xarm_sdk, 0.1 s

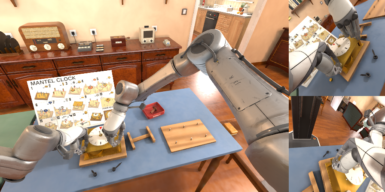R 531 -15 96, -2 1 -100, -67 75 2, 7, tips 16 34 134, 17 67 135, 7 47 72, -11 44 64. L 539 129 95, 3 0 -100, -85 53 -2, 8, tips 16 -33 134, 17 -67 135, 7 -47 73, -11 -43 64. Base. Camera 139 -23 638, 76 -23 -61, -28 -96 0
right.set_servo_cartesian([531.1, -14.6, 96.2, 178.9, -0.4, -138.2])
right.set_gripper_position(61)
right.move_thumb(15.8, 33.6, 133.5)
right.move_index(16.5, 67.5, 134.8)
right.move_middle(7.4, 47.1, 72.0)
right.move_ring(-10.7, 44.1, 63.7)
left.set_servo_cartesian([538.9, 129.2, 95.5, -178.6, 0.8, -121.8])
left.set_gripper_position(62)
left.move_thumb(15.7, -33.2, 134.1)
left.move_index(17.3, -66.8, 135.0)
left.move_middle(6.7, -47.1, 72.9)
left.move_ring(-10.5, -43.4, 64.2)
base.move(0.0, 0.0, 0.0)

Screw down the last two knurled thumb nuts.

right.set_servo_cartesian([531.6, -15.0, 96.2, 178.2, 0.3, -168.6])
right.set_gripper_position(0)
right.move_thumb(16.6, 48.7, 128.9)
right.move_index(18.8, 52.4, 129.9)
right.move_middle(7.4, 47.0, 69.0)
right.move_ring(-10.7, 44.6, 61.7)
left.set_servo_cartesian([539.5, 127.9, 96.1, -178.1, 0.1, -152.8])
left.set_gripper_position(0)
left.move_thumb(17.7, -51.7, 128.1)
left.move_index(18.9, -52.6, 130.2)
left.move_middle(6.7, -47.1, 69.9)
left.move_ring(-10.5, -44.3, 61.7)
base.move(0.1, 0.1, 0.0)
